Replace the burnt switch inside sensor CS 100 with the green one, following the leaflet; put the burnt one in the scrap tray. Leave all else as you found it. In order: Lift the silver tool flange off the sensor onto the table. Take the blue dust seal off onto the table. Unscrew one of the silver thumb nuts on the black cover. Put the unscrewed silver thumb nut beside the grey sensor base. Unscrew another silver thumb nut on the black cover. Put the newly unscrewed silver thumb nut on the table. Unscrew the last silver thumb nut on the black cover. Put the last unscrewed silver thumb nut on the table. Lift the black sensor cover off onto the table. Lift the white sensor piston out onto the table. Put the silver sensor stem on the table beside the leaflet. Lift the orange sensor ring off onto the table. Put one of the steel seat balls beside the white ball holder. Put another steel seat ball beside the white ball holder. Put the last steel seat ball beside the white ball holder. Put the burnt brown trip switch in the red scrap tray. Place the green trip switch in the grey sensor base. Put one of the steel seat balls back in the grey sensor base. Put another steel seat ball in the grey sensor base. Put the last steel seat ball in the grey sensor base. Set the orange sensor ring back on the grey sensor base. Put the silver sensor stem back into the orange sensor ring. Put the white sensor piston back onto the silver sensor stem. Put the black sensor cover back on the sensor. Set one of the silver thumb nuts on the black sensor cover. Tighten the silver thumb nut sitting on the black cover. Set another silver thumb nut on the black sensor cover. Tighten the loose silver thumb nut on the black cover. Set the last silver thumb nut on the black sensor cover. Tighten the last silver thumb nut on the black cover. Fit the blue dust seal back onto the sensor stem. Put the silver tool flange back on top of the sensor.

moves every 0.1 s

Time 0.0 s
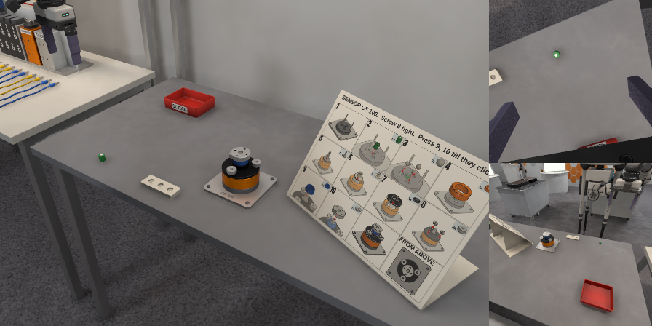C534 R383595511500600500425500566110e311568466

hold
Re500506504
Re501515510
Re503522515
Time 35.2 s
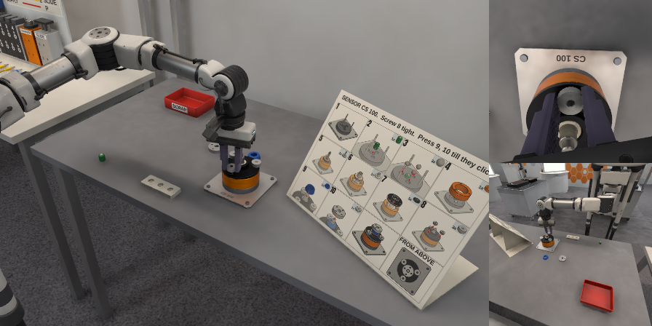C534 R489652468500600500405500531023e409589510

hold
hold
R500497500
R500492500
R500483500e499489498
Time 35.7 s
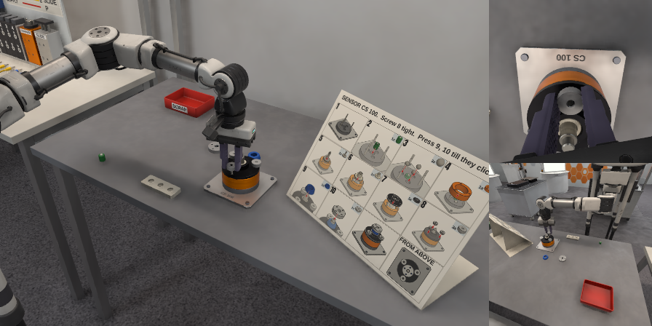C534 R489651468500600500405500531023e409588510

R500477502e496486499
R500478515e492489503
R499486531e488495508
R498499546e484502513
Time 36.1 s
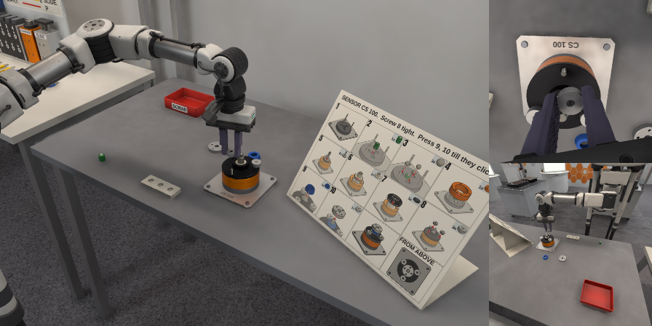C534 R489643474500600500405500531023e407584511

R498510553e483508515
R498519555e484513515
R498523554e486514513
R498529550e489516511
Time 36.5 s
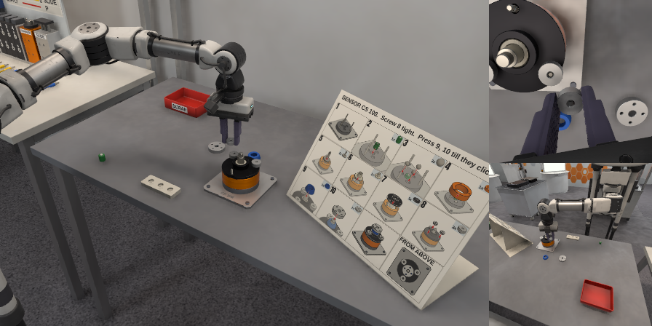C534 R488648493500600500405500531023e401588516

R498534545
R499539529
R500540514
R500533503
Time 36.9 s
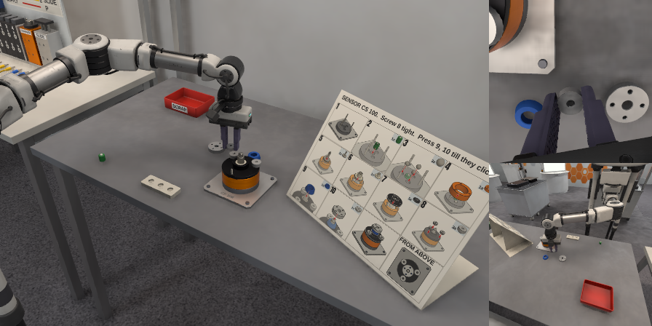C534 R488664508500600500405500531023e399597519

R500523500e502509500
R500513500
R500506500
R500502500
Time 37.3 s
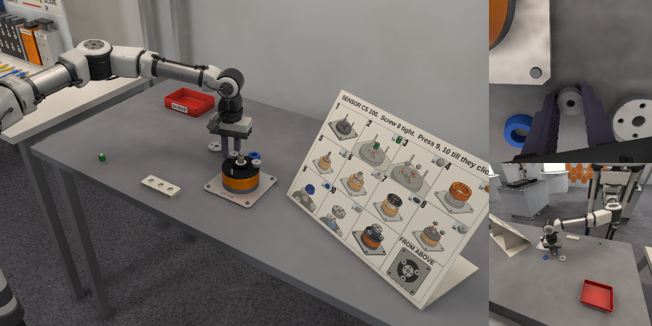C534 R488670508500600500405500531023e399599519

hold
hold
R500502500500500500514
R500502500500500500509
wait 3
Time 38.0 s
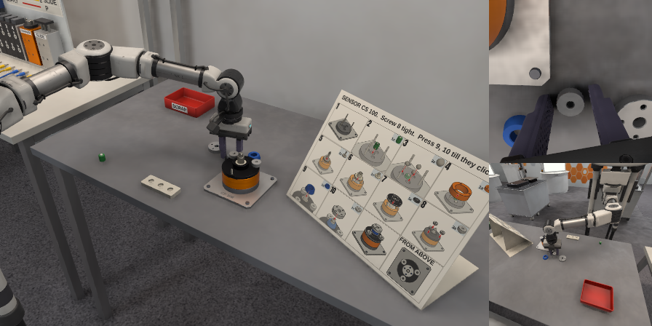C534 R488671508500600500405500531032e399600519

hold
hold
hold
R500492500500500500503
R500484499500501500500
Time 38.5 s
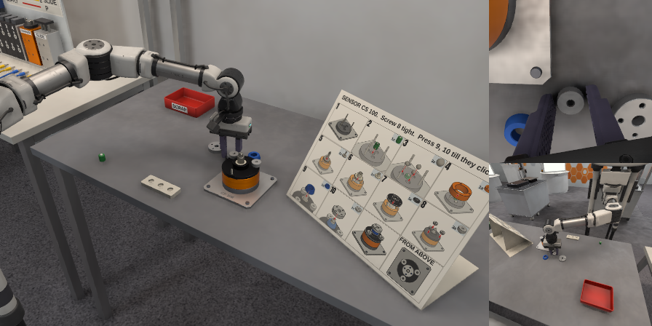C534 R488669508500600500405500531032e399599519

R502472495500509500500
R506465488500520500500
R511462480500536500503e513483490
R515466473500549500500e518484486
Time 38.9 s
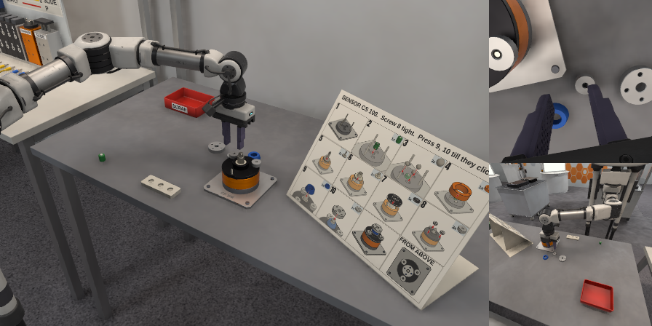C534 R490657504500600500416500555035e401594518

R517472469500556500500e521489484
R517477469500557500500e520494484
R517481469500557500500e521496483
R517483469500557500500e520497482
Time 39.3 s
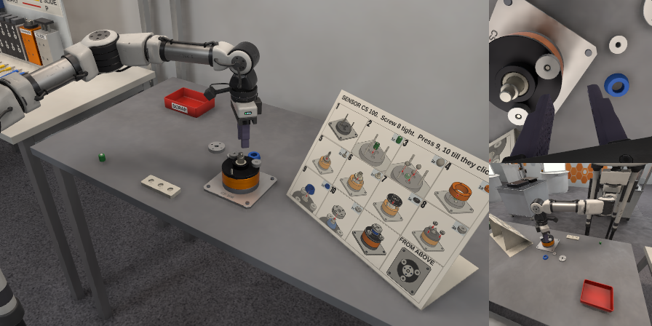C534 R498646490500600500489500599035e409591511

R518485468500557500500e521498480
R517489469500556500500e521500480
R516498471500554500500e519503481
R514508475500548500500e516507484
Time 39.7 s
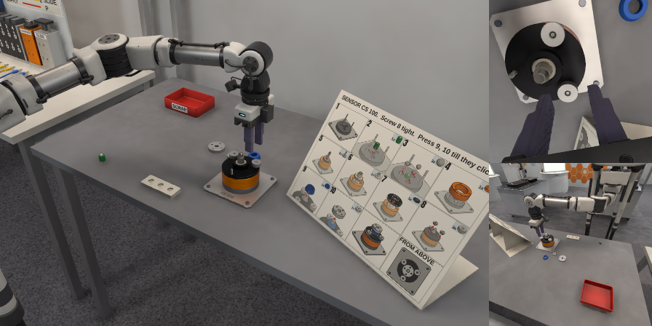C534 R504643479500600500554500584035e417591503

R509521484500530500500e510513491
R504529494500512499500e505516499
R500527500e501514503
R500516501500500500465e499508502
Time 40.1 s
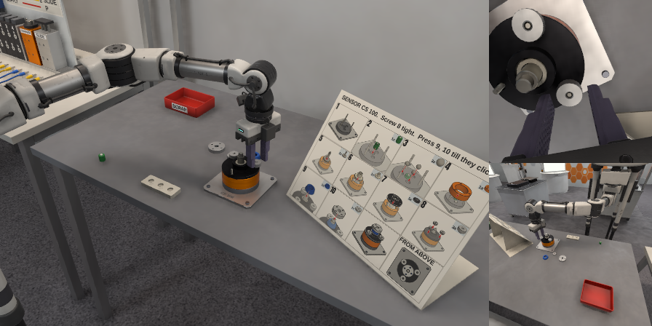C534 R506653476500600500574500567035e420596501

R500507500500500500500e501503500
hold
hold
hold
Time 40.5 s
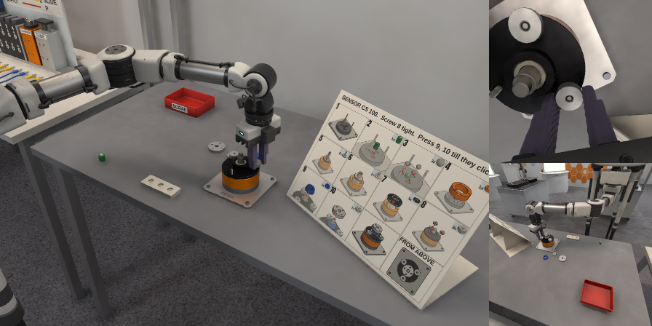C534 R506654476500600500574500567024e420597501

hold
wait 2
R500499500500482500500
R501499500500464500500e500497499
R501500501500449500500
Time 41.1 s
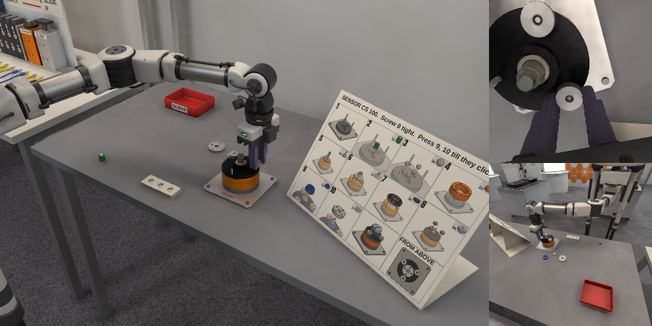C534 R506654476500600500564500577024e420597501

R501500501500444500500e500496499
R500500501500440500500
R500500501500440500500e500497500
R499500501500444500500
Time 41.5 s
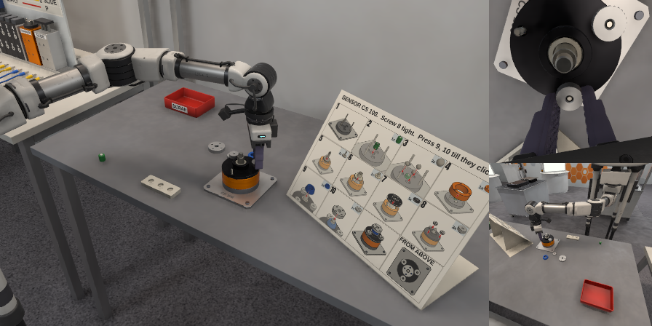C534 R506654477500600500481500598023e419596501

R500500501500452500515e499496500
R500500500500470500509
hold
hold
